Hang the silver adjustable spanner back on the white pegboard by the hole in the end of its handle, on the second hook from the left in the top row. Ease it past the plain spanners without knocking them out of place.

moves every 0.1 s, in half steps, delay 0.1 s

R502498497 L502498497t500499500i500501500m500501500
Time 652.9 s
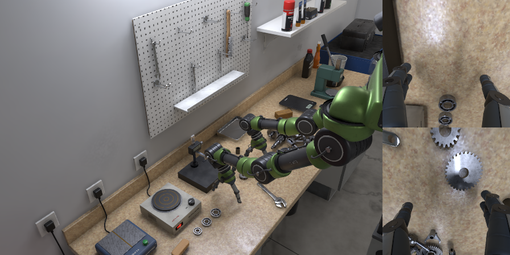C534 R575802617500600500425500566126t500425646i512574647m488574647e623716575 L527802555500600500575500434126t500575645i512426647m488426647e562716500

L508494506500510500500t500491500i500509500m500509500
L517490520498526499500t500488500i500512500m500512500
L527482538498548496500t500489500i500511500m500511500
L535474549498564496500t500489500i500511500m500511500
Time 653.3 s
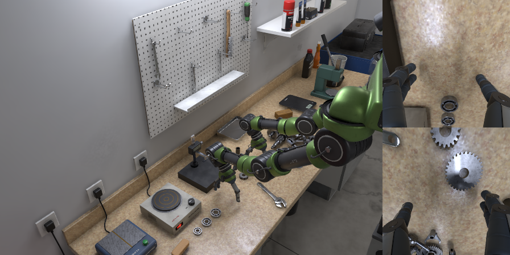C534 R575802617500600500425500566126t500425646i512574647m488574647e623716575 L528801557500600499570499429111t500565646i512436647m488436647e562715502

L540470553500574497500t500489500i500511500m500511500
L543470553504578498500t500489500i500510500m500510500
R502496497 L543474545506582499500i500505500m500505500
L544482538507582500500t500498500
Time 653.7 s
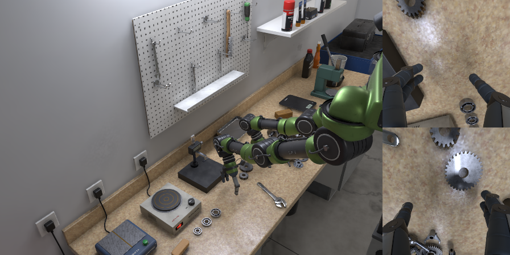C534 R575802617500600500425500566126t500425646i512574647m488574647e623716575 L534798566502600499537499407086t500552646i512449647m488449647e564707512

L548490529509582502500t500494500i500506500m500505500
L554496518509582502500t500484499i500513500m500513500
L562502504509582502500t500496500i500503500m500503500
L571504489509582502500t500506500i500496500m500497500
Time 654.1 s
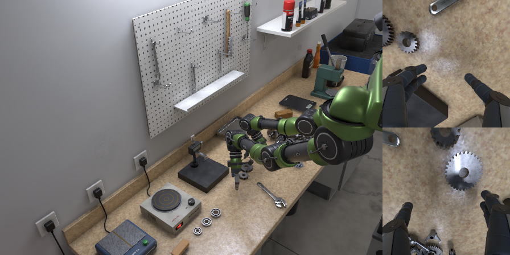C534 R575802617500600500425500566126t500425646i512574647m488574647e623716575 L541796571502600503492503400067t500541646i512457647m488457647e573712512

L585504471508582503500
L595500454506582505500
L604496439504580505500
L611492426501578506500
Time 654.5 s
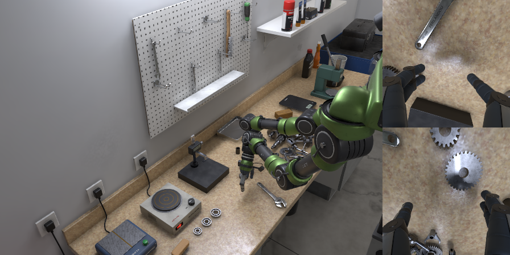C534 R575802617500600500425500566126t500425646i512574647m488574647e623715575 L555797568503600506449507414081t500550646i512451647m488452647e585726499

L615490421499576504500
L618492421498572506500
L616496423496570505500
L615504424494566505500
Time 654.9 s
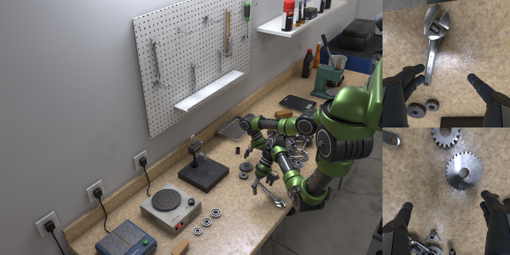C534 R575802617500600500425500566126t500425646i512574647m488574647e623715575 L573796556502600505418504442082t500550646i512451647m488452647e596737480

L605510431494560505500
L592516439492550504500
L565514457496536502500
L538510473
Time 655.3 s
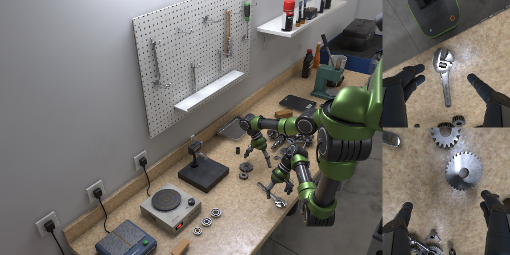C534 R575802617500600500425500566126t500425646i512574647m488574647e623715575 L589798546500600501404500471082t500550646i512451647m488452647e602741465

hold
hold
L502500497500502500500
hold
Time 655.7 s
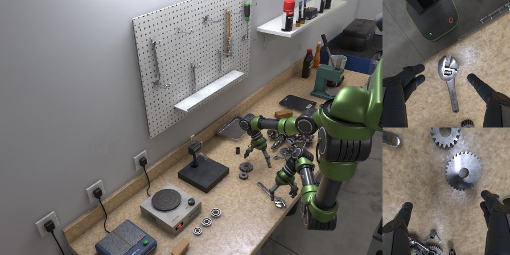C534 R575802617500600500425500566126t500425646i512574647m488574647e623715575 L593798544500600500403500477082t500550646i512451647m488452647e602742461

hold
L498512499t500496500i500504500m500504500
L494532498498498499500
L491548498t500496500i500504500m500504500
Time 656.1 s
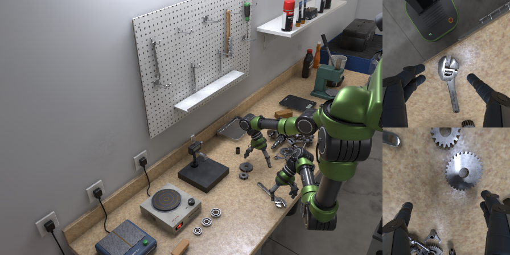C534 R575802617500600500425500566126t500425646i512574647m488574647e623715575 L593799544500600500402500478078t500548646i512453647m488453647e602742461

L493552500t500496500i500504500m500504500
L496544499t500496500i500505500m500505500
L498534499t500496500
L500522497t500495500i500505500m500505500
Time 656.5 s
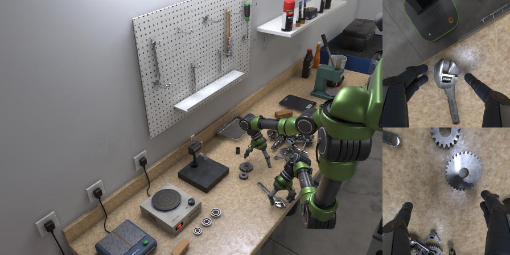C534 R575802617500600500425500566126t500425646i512574647m488574647e623715575 L591807544500600499403500477068t500544646i512458647m488458647e602742462

Lt500495500i500505500m500505500
Lt500495500i500505500m500505500
Lt500495500i500505500m500505500
Lt500495500i500505500m500505500
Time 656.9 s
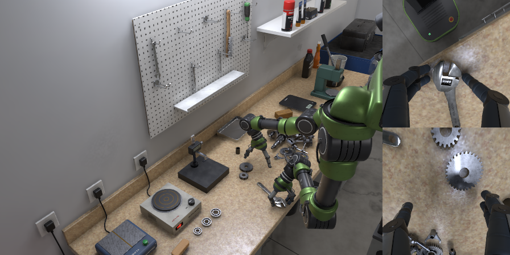C534 R575802616500600500425500566126t500425646i512574647m488574647e623715575 L591809544500600500403500477059t500539646i512462647m488462647e602742462

Lt500495500i500505500m500505500
Lt500495500i500505500m500505500
Lt500495500i500505500m500505500
Lt500495500i500505500m500505500
Lt500499500i500501500m500505500
Lt500493498i500505499m500505499
Lt500482495i500513497m500513497
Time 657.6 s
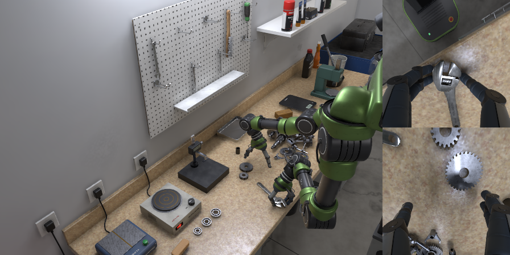C534 R575802617500600500425500566126t500425646i512574647m488574647e623715575 L591809544500600500403500477049t500534646i512467647m488468647e602742463

Lt500472490i500521494m500520494
L501490496t500472490i500523494m500522494
L501468496
L500434497503500502500i500524494m500523494
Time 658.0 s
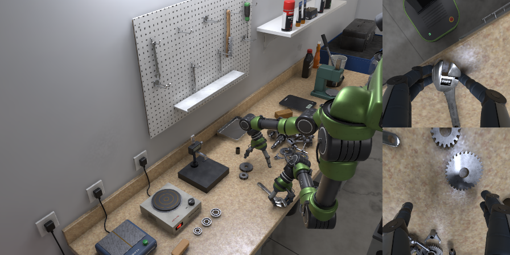C534 R575802617500600500425500566126t500425646i512574647m488574647e623715575 L591809544501600500403501477046t500531644i512468646m488469646e602742462

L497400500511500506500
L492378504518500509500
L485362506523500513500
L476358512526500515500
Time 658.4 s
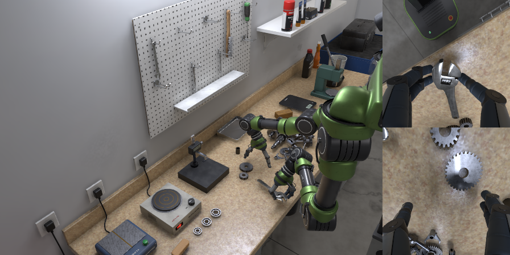C534 R575802617500600500425500566126t500425646i512574647m488574647e623715575 L591796544498600504403499477046t500531644i512468646m488469647e602742460

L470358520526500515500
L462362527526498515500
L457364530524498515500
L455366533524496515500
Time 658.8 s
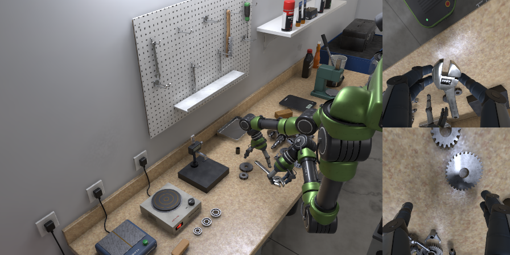C534 R575802617500600500425500566126t500425646i512574647m488574647e623715575 L586774548491598518403495477046t500531644i512468646m488469647e602742459

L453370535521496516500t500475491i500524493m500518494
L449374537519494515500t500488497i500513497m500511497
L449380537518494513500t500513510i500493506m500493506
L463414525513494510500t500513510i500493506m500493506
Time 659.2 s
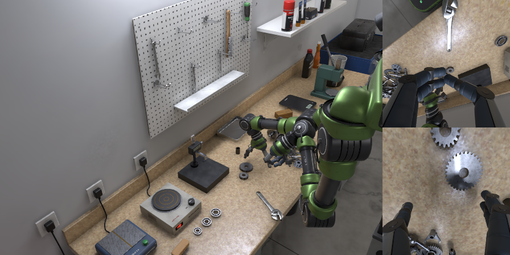C534 R575802617500600500425500566126t500425646i512574647m488574647e623715575 L578753554483594529404490474000t500503635i512492640m488493640e602741465

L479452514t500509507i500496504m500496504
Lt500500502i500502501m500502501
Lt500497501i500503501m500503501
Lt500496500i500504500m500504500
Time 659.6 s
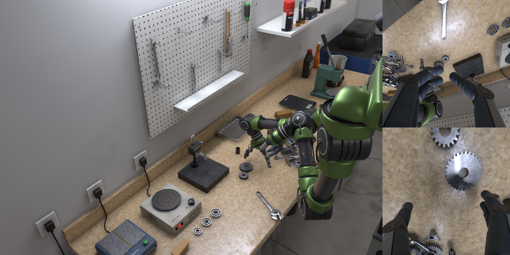C534 R575802617500600500425500566126t500425646i512574647m488574647e623715575 L573742558478592533405488471010t500514645i512487646m488488646e601740471

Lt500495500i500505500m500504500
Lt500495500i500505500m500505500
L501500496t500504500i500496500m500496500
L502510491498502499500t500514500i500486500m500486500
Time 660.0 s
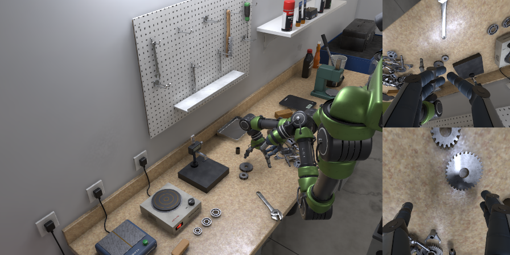C534 R575802617500600500425500566126t500425646i512574647m488574647e623715575 L573742558478592533405488471000t500509646i512492647m488492646e601740471

L505524484495502496500t500522500i500478500m500478500
L508538473492504497500t500525500i500476500m500475500
L510550467491504496500t500527500i500473500m500473500
L512560461489506494500t500520500i500478500m500478500
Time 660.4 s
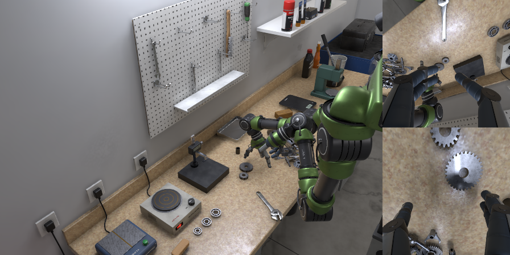C534 R575802617500600500425500566126t500425646i512574647m488574647e623715575 L574745556479593532405488472040t500530646i512473647m488473647e601740469

L511566458488506493500
L511570456486506492500
L513570457486506492500m500498500
L513570457486508492500
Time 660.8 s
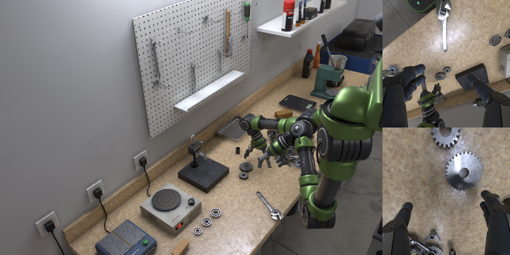C534 R575802617500600500425500566126t500425646i512574647m488574647e623715575 L576755550483595526404490476080t500549646i512452647m488452647e601742462

L514570455488508493500
L514572455488508493500
L512572454488506493500
L512572454486506492500
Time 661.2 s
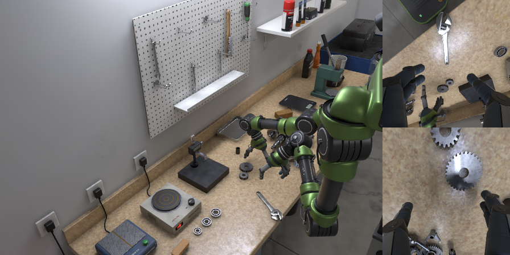C534 R575802617500600500425500566126t500425646i512574647m488574647e623715575 L578767543488597520402492480081t500549646i512451647m488451647e601743454

L513570457486506492500
L513572457485508494500
L513570457486508495500
L513570457488508493500
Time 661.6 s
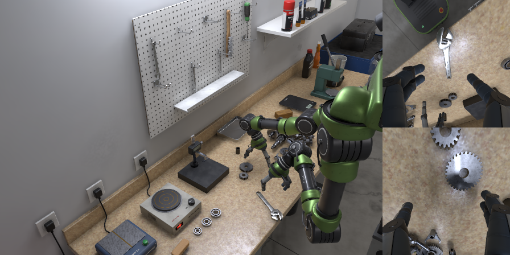C534 R575802617500600500425500566126t500425646i512574647m488574647e623715575 L580779536493599512401495484081t500549646i512451647m488451647e601743448

L514570455488506493500
L513566457488506493500
L512560461489506494500
L510552467489504494500
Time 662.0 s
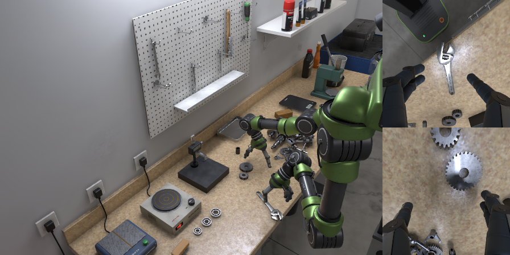C534 R575802617500600500425500566126t500425646i512574647m488574647e623715575 L582790529497600505401497488081t500549646i512451647m488451647e601743442

L508542473491504496500
L506528482
hold
hold
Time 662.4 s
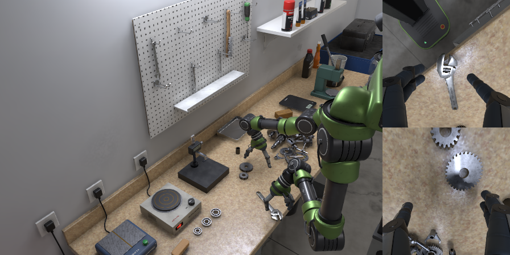C534 R575802617500600500425500566126t500425646i512574647m488574647e623715575 L583797525500600500400500491081t500549646i512451647m488451647e601742440

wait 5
L501498496
hold
hold
hold
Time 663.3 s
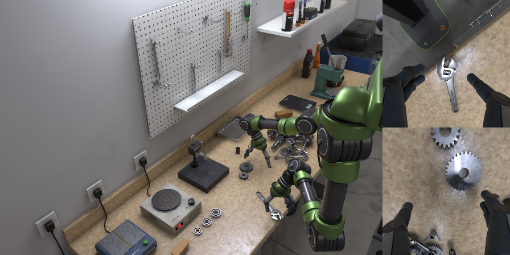C534 R575802617500600500425500566126t500425646i512574647m488574647e623715575 L583798524500600500400500491081t500549646i512451647m488451647e601742440

L500520500501498498500t500498500i500503500m500503500
L498540499t500496500i500505500m500504500
L497554500501496498500m500504500
L498552499t500496500i500505500m500505500
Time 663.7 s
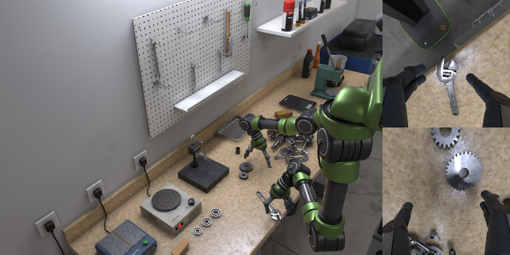C534 R575802617500600500425500566126t500425646i512574647m488574647e623715575 L583802524500600500400500490076t500547646i512454647m488454647e601742440

L500542500t500496500i500505500m500505500
L501530498t500496500i500505500m500505500
Lt500495500i500505500m500505500
L501508498t500496500i500505500m500505500
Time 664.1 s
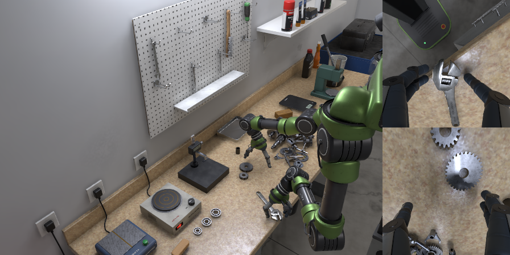C534 R575802617500600500425500566126t500425646i512574647m488574647e623715575 L583808525501600500401501489066t500542646i512460647m488459647e601742440

Lt500495500i500505500m500505500
Lt500495500i500505500m500505500
Lt500495500i500505500m500505500
L501500498500500500500t500495500i500505500m500505500
Lt500495500i500501500m500505500
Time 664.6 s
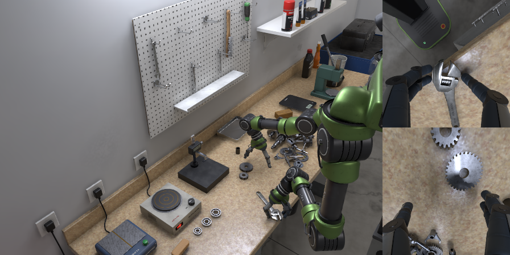C534 R575802616500600500425500566126t500425646i512574647m488574647e623715575 L583809525500600500401500489055t500537646i512466647m488465647e601742440

Lt500495500m500505500
Lt500500499m500502500
Lt500489497i500509498m500508498
Lt500479494i500517496m500516496
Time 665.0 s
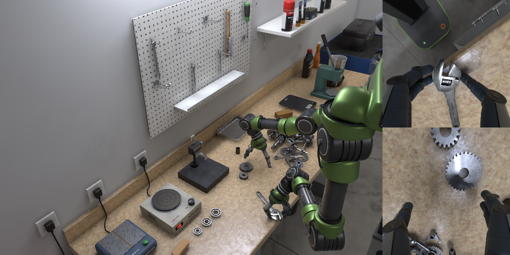C534 R575802617500600500425500566126t500425646i512574647m488574647e623715575 L583809525500600500401500489050t500535646i512467647m488468647e601742440

Lt500471490i500523493m500523493
L501496498i500522494
L496480505t500473491i500523493m500523493
L489458512i500523494
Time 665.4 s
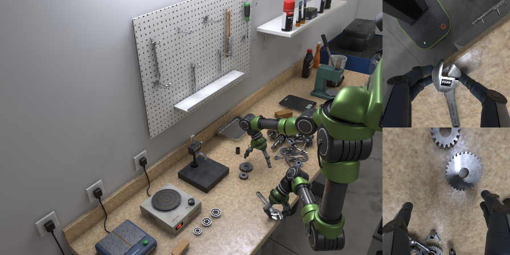C534 R575802617500600500425500566126t500425646i512574647m488574647e623715575 L583809525501600500401501489046t500532644i512468646m488469646e601742440

L474432528503500502500
L460410540506498505500
L451392548511496508500
L450380550518494513500
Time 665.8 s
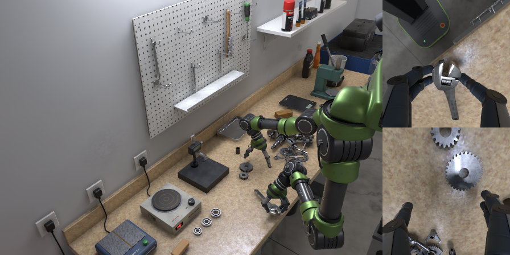C534 R575802616500600500425500566126t500425646i512574647m488574647e623715575 L579801528500600501401500489046t500532644i512468646m488469646e601743443

L454372548521494516500
L458366546522494517500
L463364542524494515500
L467362540525494517500
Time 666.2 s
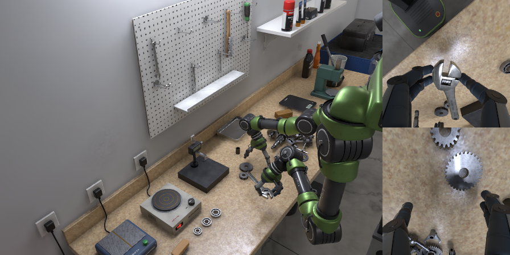C534 R575802617500600500425500566126t500425646i512574647m488574647e623715575 L571781536493599510401494486046t500532644i512468646m488469646e601743448

L468362539524492515500
L471362541524492515500
L471362541524492515500
L471362541524492515500
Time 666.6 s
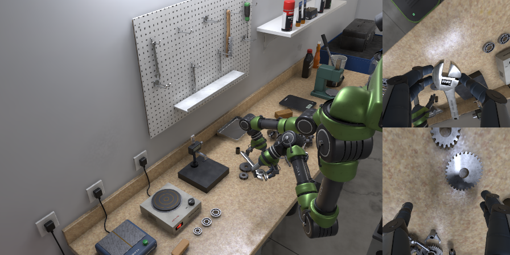C534 R575802617500600500425500566126t500425646i512574647m488574647e623715575 L565759544484596522403488481046t500532644i512468646m488469646e600742456

L470364543522492514500
L469364544520492513500
L467366547520490513500
L463368549520490513500
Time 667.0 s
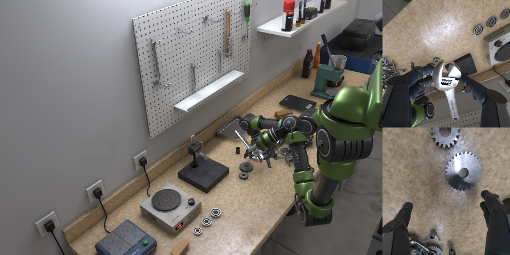C534 R575802617500600500425500566126t500425646i512574647m488574647e623715575 L560738551476591532405483475046t500532644i512468646m488469646e599741468

L460370553519490512500
L458372556519490512500
L455374556517488510500
L451376558517488510500
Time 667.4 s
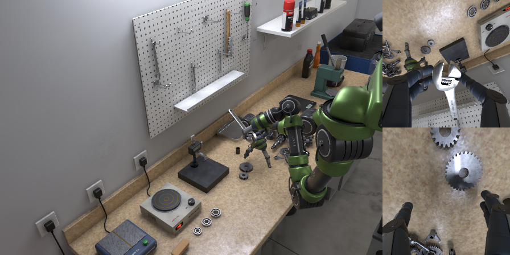C534 R575802617500600500425500566126t500425646i512574647m488574647e623715575 L554717560468586540407480468046t500532644i512468646m488469646e596735485

L450378560516488509500
L446378562516488509500
L446380562516488509500
L443380562514488508500
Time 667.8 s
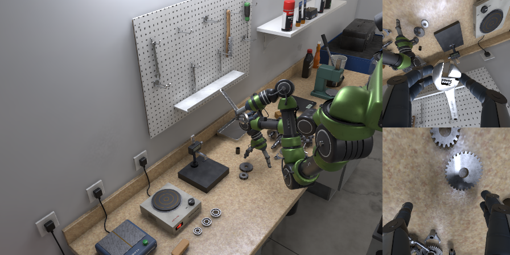C534 R575802617500600500425500566126t500425646i512574647m488574647e623715575 L545698570461581544411479460046t500532644i512468646m488469646e592725502

L443382562514488508500
L442382564513488510500
L440384565513488510500
L441384568514488508500
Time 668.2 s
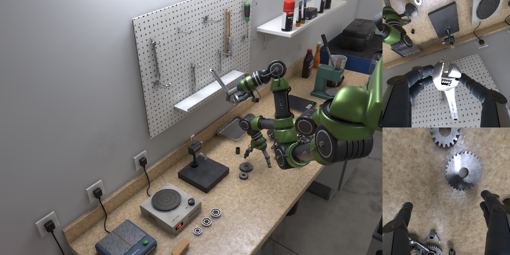C534 R575802617500600500425500566126t500425646i512574647m488574647e623715575 L536680581455576546415478453046t500532644i512468646m488469646e587712516

L439386567514488508500
L439386567514488508500
L440388565514490508500
L443392565514490508500
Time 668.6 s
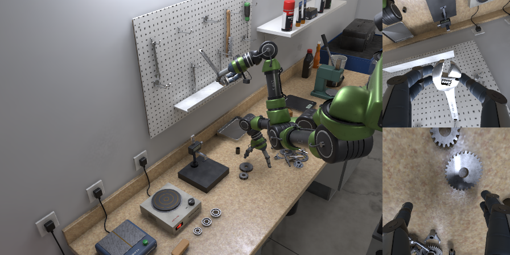C534 R575802617500600500425500566126t500425646i512574647m488574647e623716575 L526662593449571548419478446046t500532644i512468646m488469646e581696527

L451404555512490507500t500474493m500524493
L459420544511492506500
L475446526
hold
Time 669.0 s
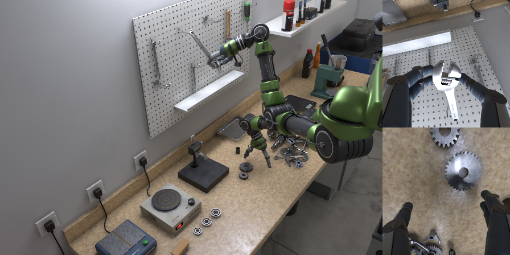C534 R575802617500600500425500566126t500425646i512574647m488574647e623716575 L517646603444567548423478440046t500532645i512469646m488469646e577679534

L497486500503500502500
hold
hold
hold
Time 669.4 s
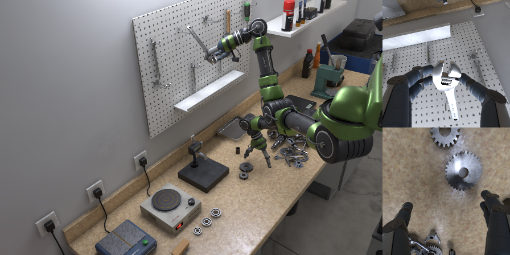C534 R575802617500600500425500566126t500425646i512574647m488574647e623716575 L515643605443566549424479439046t500532645i512469646m488469646e576676535

L501498496502500501500
hold
L503500502503500502500
L508504516506502502500
L512510527509504502500
